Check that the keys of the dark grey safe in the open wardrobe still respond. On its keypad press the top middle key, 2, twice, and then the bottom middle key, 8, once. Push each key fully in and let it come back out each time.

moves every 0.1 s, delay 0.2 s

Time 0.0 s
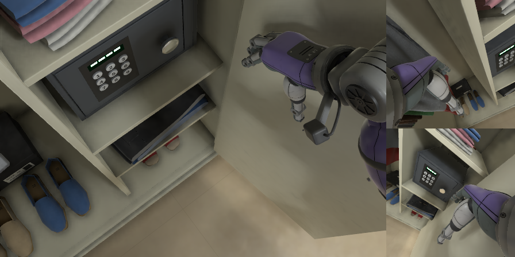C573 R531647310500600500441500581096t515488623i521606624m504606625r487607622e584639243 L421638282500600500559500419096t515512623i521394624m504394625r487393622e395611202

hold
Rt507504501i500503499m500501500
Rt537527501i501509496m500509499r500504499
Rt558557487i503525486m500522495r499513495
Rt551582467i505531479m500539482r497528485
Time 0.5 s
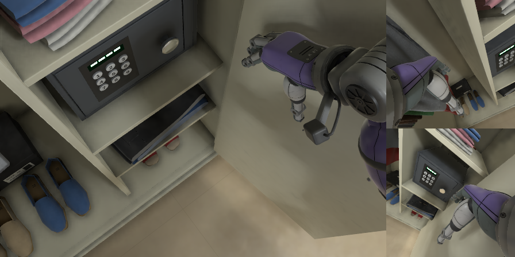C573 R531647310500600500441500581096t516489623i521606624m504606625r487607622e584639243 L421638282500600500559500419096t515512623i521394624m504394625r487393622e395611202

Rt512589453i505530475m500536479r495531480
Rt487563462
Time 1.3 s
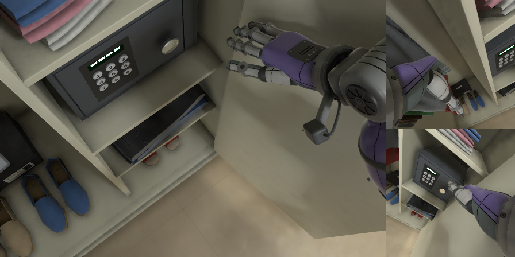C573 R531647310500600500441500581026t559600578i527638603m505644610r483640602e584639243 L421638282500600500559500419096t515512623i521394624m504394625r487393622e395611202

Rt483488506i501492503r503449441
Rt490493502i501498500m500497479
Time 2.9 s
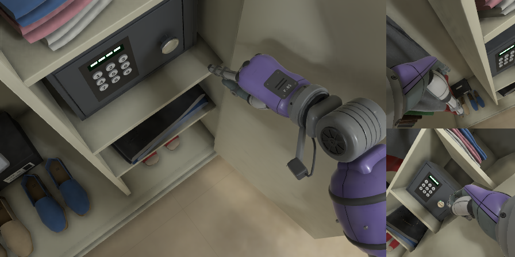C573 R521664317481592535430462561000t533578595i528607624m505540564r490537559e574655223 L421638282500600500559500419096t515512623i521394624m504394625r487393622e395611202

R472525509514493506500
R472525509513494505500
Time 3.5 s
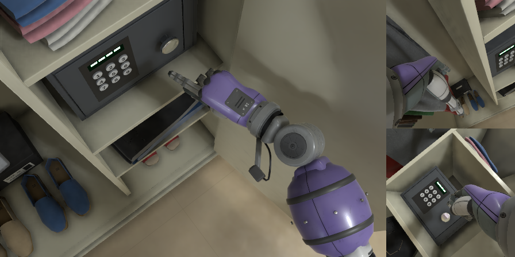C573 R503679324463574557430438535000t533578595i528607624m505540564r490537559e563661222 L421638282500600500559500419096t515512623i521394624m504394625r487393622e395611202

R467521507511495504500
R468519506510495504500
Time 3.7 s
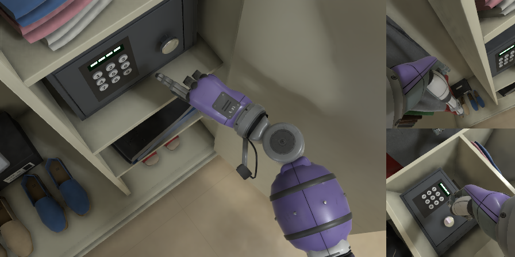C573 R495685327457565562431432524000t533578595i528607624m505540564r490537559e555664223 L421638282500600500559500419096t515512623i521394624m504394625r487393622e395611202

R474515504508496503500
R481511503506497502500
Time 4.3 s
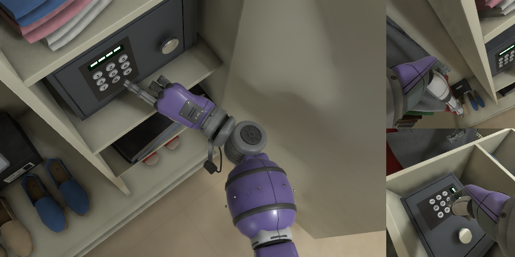C573 R478694330447550568435424505000t533578595i528607624m505540564r490537559e534667230 L421638282500600500559500419096t515512623i521394624m504394625r487393622e395611202

R500501500500499500500
hold
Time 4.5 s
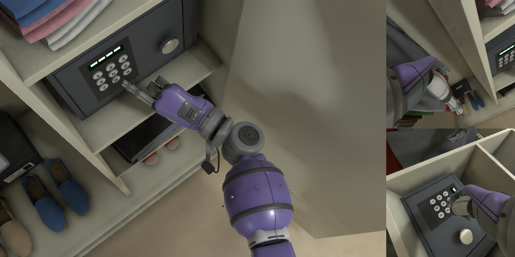C573 R477694330447550569435424505000t533578595i528607624m505540564r490537559e534667230 L421638282500600500559500419096t515512623i521394624m504394625r487393622e395611202

hold
R500500501
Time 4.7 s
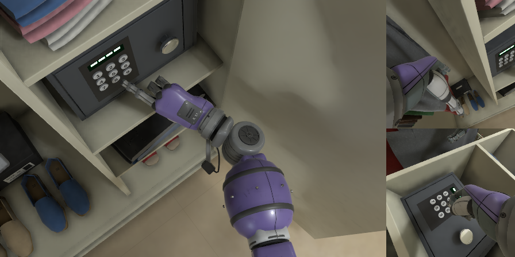C573 R477694330447550569435424505000t533578595i528607624m505540564r490537559e534667230 L421638282500600500559500419096t515512623i521394624m504394625r487393622e395611202

R494500506
R489500513
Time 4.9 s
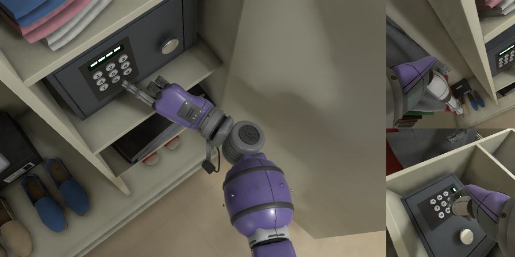C573 R477694330446549568435424504000t533578595i528607624m505540564r490537559e534667230 L421638282500600500559500419096t515512623i521394624m504394625r487393622e395611202

R488500515
R490500513
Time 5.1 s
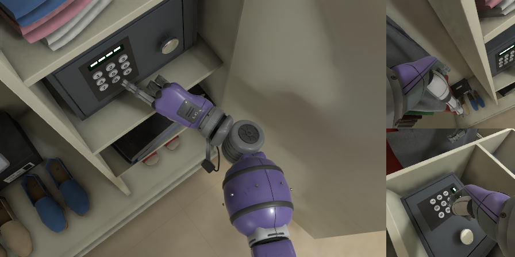C573 R477694331446550568435424504000t533578595i528607624m505540564r490537559e533666231 L421638282500600500559500419096t515512623i521394624m504394625r487393622e395611202

R492500510
R493500508
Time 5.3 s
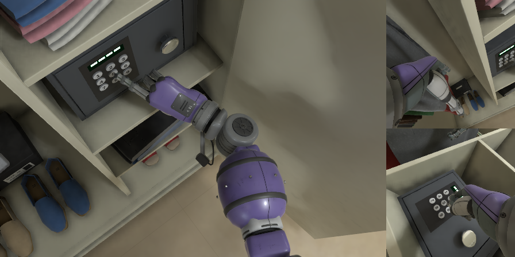C573 R474694334446549568435424504000t533578595i528607624m505540564r490537559e531665235 L421638282500600500559500419096t515512623i521394624m504394625r487393622e395611202

R496500505
R499500501i501503498
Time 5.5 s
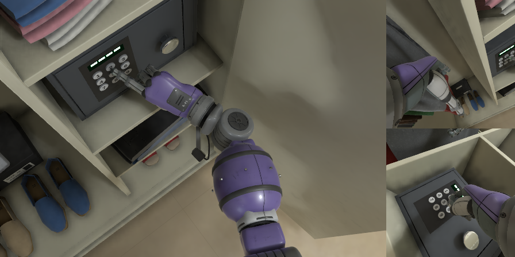C573 R472694337446549568435424504000t533578595i528607624m505540564r490537559e529664238 L421638282500600500559500419096t515512623i521394624m504394625r487393622e395611202

R503500496500501499500i501504497
R507500490i500504497
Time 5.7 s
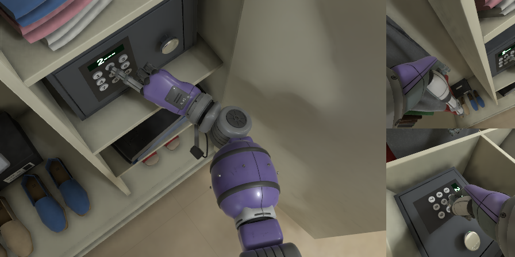C573 R471694338446549568436424504000t533578595i528606624m505540564r490537559e528664239 L421638282500600500559500419096t515512623i521394624m504394625r487393622e395611202

R509500487i500505497
R508500490i500504498
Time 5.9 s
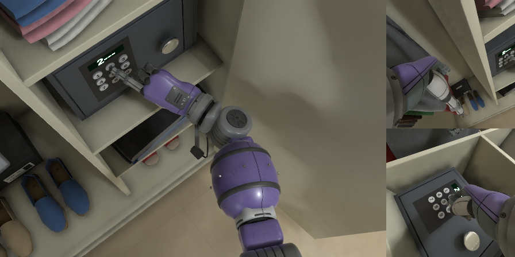C573 R472694337446549568436424504000t533578595i529606624m505540564r490537559e529664238 L421638282500600500559500419096t515512623i521394624m504394625r487393622e395611202

R503500497
R498500503
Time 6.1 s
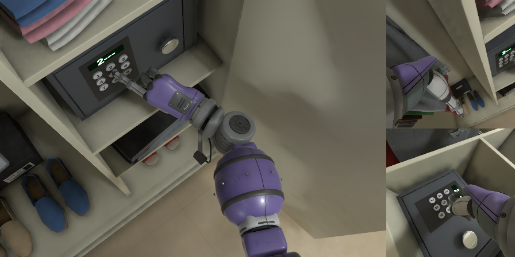C573 R474694334447550568435424504000t533578595i528607624m505540564r490537559e530665235 L421638282500600500559500419096t515512623i521394624m504394625r487393622e395611202

R494500507
R493500509
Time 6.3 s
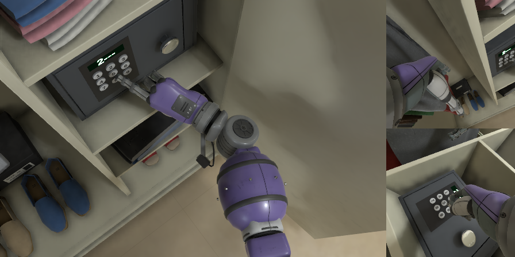C573 R475694333447550569435424504000t533578595i528607624m505540564r490537559e531666233 L421638282500600500559500419096t515512623i521394624m504394625r487393622e395611202

R493500509
R494500508
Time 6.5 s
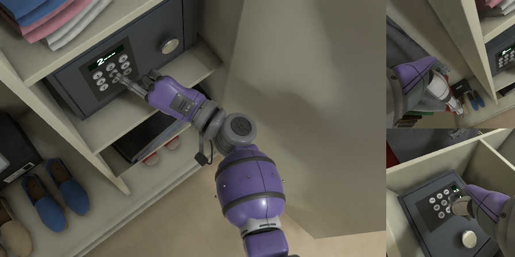C573 R474694335447550569435424504000t533578595i528607624m505540564r490537559e530665235 L421638282500600500559500419096t515512623i521394624m504394625r487393622e395611202

R496500505
R499500501i501503498
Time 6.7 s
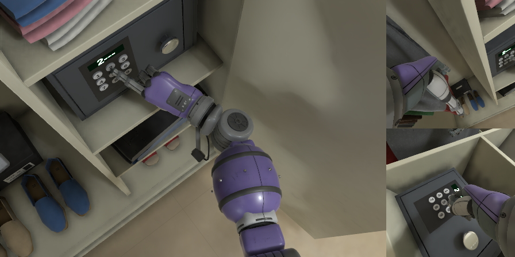C573 R472694337447550569435424504000t533578595i528607624m505540564r490537559e529664237 L421638282500600500559500419096t515512623i521394624m504394625r487393622e395611202

R503500496i500504497
R507503490i500505497
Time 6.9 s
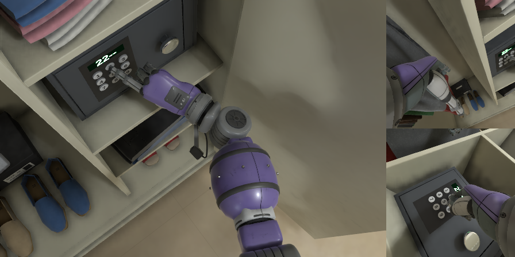C573 R471694337446549568435424504000t533578595i529606624m505540564r490537559e528664239 L421638282500600500559500419096t515512623i521394624m504394625r487393622e395611202

R509515488i500505496
R508528490i501504497
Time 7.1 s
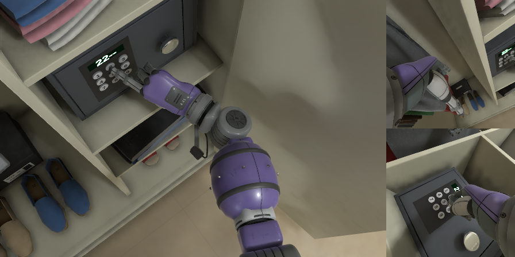C573 R472694337446549569435424504000t533578595i529606624m505540564r490537559e528664238 L421638282500600500559500419096t515512623i521394624m504394625r487393622e395611202

R503534497i501503498
R498531504i500501499
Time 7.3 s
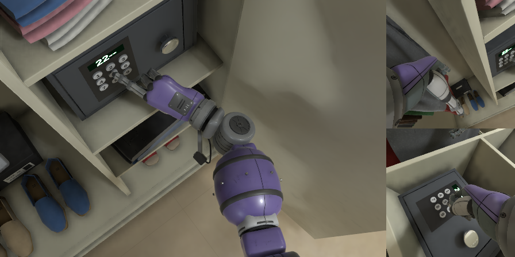C573 R474697334447550568435424504000t533578595i528608623m505540564r490537559e529665236 L421638282500600500559500419096t515512623i521394624m504394625r487393622e395611202

R495520508
R494508509
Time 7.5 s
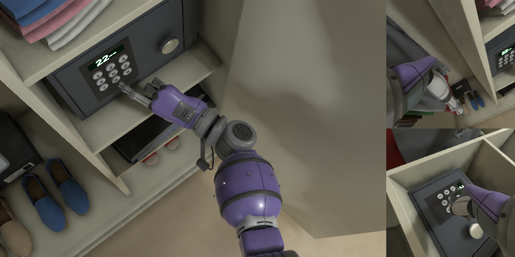C573 R475704333447549569435424504000t533578595i529610621m505540564r490537559e527664238 L421638282500600500559500419096t515512623i521394624m504394625r487393622e395611202

R493502509
R493501508
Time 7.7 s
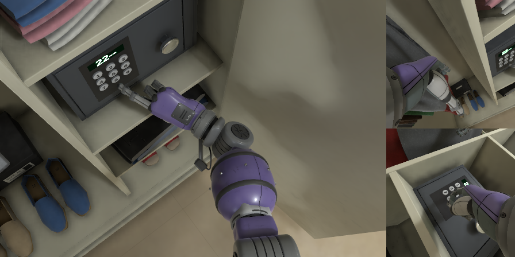C573 R474709335447549569435424504000t533578595i529610621m505540564r490537559e525662244 L421638282500600500559500419096t515512623i521394624m504394625r487393622e395611202

R496500505
R500500501
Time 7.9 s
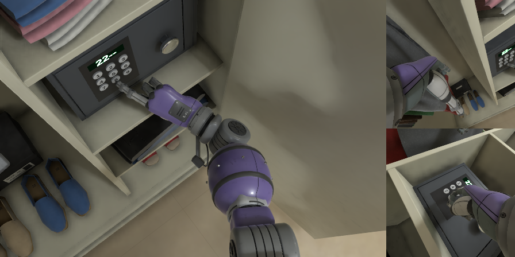C573 R472709337447549569435424504000t533578595i529610621m505540564r490537559e524659248 L421638282500600500559500419096t515512623i521394624m504394625r487393622e395611202

R504500495
R509500488i500500501
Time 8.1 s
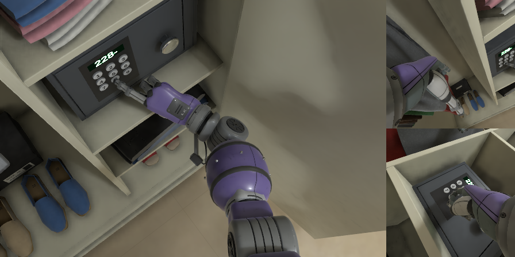C573 R471709337446549569435424504000t533578595i529610621m505540564r490537559e524658250 L421638282500600500559500419096t515512623i521394624m504394625r487393622e395611202

R508501489
hold
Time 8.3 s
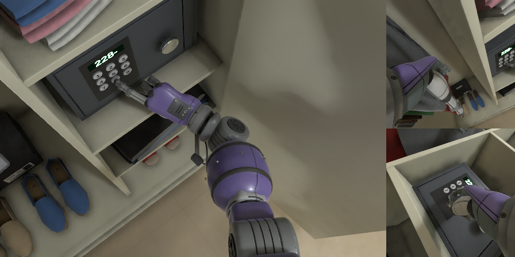C573 R472709337446549569435424504000t533578595i529610621m505540564r490537559e524659248 L421638282500600500559500419096t515512623i521394624m504394625r487393622e395611202

hold
Ri500500499
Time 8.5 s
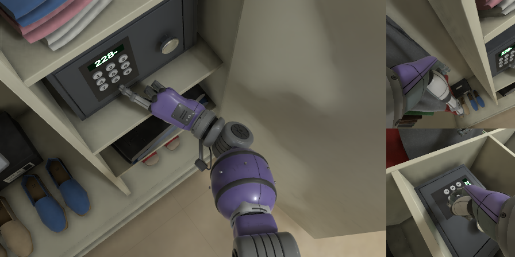C573 R474709334447550569435424504000t533578595i529610622m505540564r490537559e526662243 L421638282500600500559500419096t515512623i521394624m504394625r487393622e395611202

R501499498
R509498488
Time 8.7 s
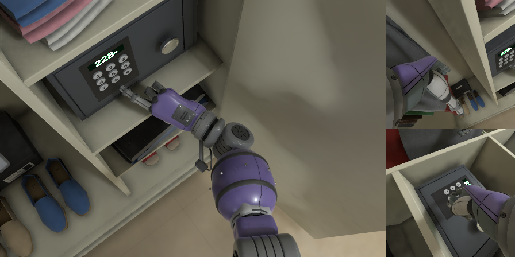C573 R474709334447550569435424504000t533578595i529610622m505540564r490537559e526662243 L421638282500600500559500419096t515512623i521394624m504394625r487393622e395611202

R518497476
R525496466e523514456
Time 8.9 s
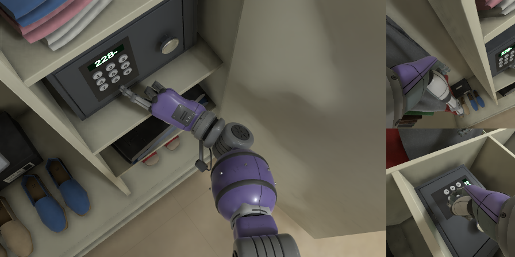C573 R474709334447550569435424505000t533578595i529610621m505540564r490537559e526662243 L421638282500600500559500419096t515512623i521394624m504394625r487393622e395611202

R527495462e525511454
R526495464
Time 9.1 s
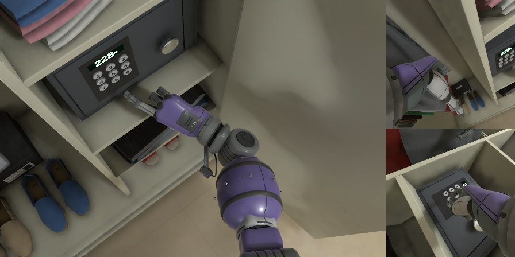C573 R477709331447550568435424505000t533578595i529610621m505540564r490537559e529665235 L421638282500600500559500419096t515512623i521394624m504394625r487393622e395611202

R522497471
R512498484
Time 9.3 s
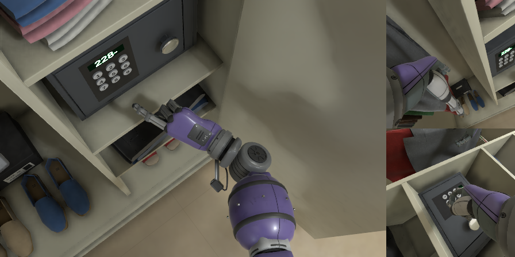C573 R484708321447550568435424505000t533578595i529610621m505540564r490537559e534668225 L421638282500600500559500419096t515512623i521394624m504394625r487393622e395611202

hold
hold
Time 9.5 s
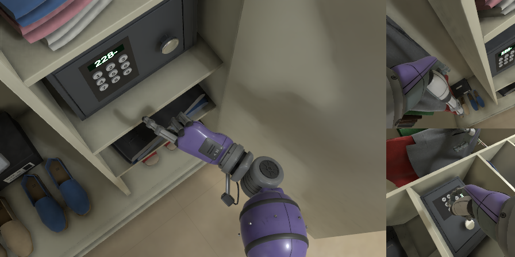C573 R488707314447550569435424505000t533578595i529610621m505540564r490537559e537668218 L421638282500600500559500419096t515512623i521394624m504394625r487393622e395611202

hold
hold
